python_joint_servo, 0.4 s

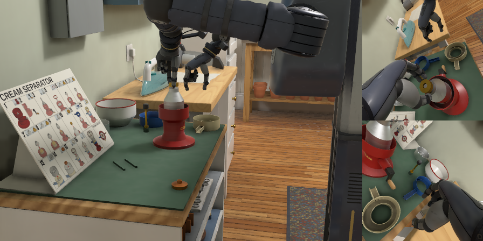R joints 49 100 -68 119 88 -33 -3, 426 -411 159, 0 0 -100, 92 39 0, 36, tips 15 12 124, 15 82 125, 7 44 75, -10 40 65, -22 39 59. L joints 102 6 -105 94 89 -41 20, 466 -163 226, 0 1 -100, -31 95 1, 36, tips 15 -21 125, 24 -72 126, 6 -73 125, -10 -40 61, -22 -39 55. Torso joints 709. Base. Camera 156 1319 517, 18 -95 -27, -98 -19 0
right.servo_j([0.857, 1.743, -1.190, 2.080, 1.540, -0.578, -0.056])
right.gripper.move(0.036)
right.move_thumb(0.015, 0.012, 0.124)
right.move_index(0.015, 0.082, 0.125)
right.move_middle(0.007, 0.044, 0.075)
right.move_ring(-0.010, 0.040, 0.065)
right.move_little(-0.022, 0.039, 0.059)
left.servo_j([1.788, 0.099, -1.826, 1.643, 1.551, -0.715, 0.354])
left.gripper.move(0.036)
left.move_thumb(0.015, -0.021, 0.125)
left.move_index(0.024, -0.072, 0.126)
left.move_middle(0.006, -0.073, 0.125)
left.move_ring(-0.010, -0.040, 0.061)
left.move_little(-0.022, -0.039, 0.055)
torso.move(0.709)
base.move(0.000, 0.000, 0.000)

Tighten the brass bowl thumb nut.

right.servo_j([0.857, 1.745, -1.191, 2.080, 1.545, -0.576, -0.061])
right.gripper.move(0.035)
right.move_middle(0.007, 0.043, 0.074)
right.move_ring(-0.010, 0.040, 0.066)
right.move_little(-0.021, 0.039, 0.059)
left.servo_j([1.727, 0.020, -1.733, 1.745, 1.071, -1.145, 1.286])
left.move_index(0.024, -0.072, 0.125)
left.move_ring(-0.010, -0.039, 0.065)
left.move_little(-0.022, -0.040, 0.058)
